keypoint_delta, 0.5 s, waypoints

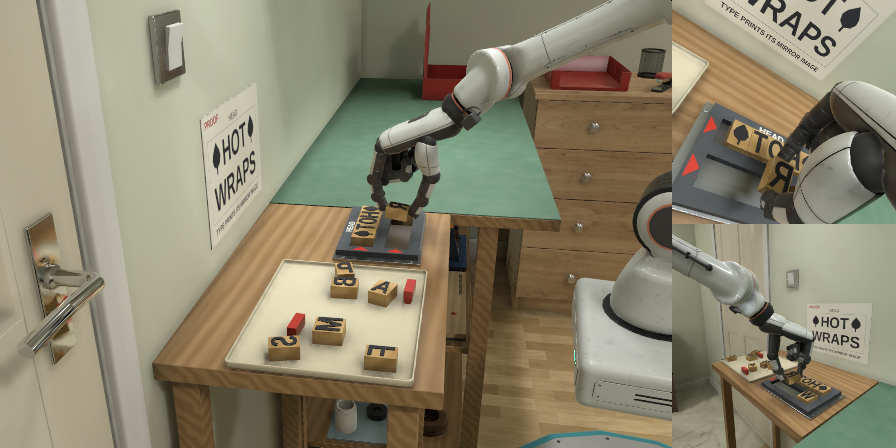R 114 450 1140, -7 100 3, -94 -8 34, 22, tips 21 37 176, 21 96 178, 9 64 89, -15 60 80, -31 60 72. Base. Camera 1320, 0 39 92, 100 1 0

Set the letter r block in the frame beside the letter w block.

R512506527481499507507500489t500507498i500493498m500500500r500500499l501499500 B500500500
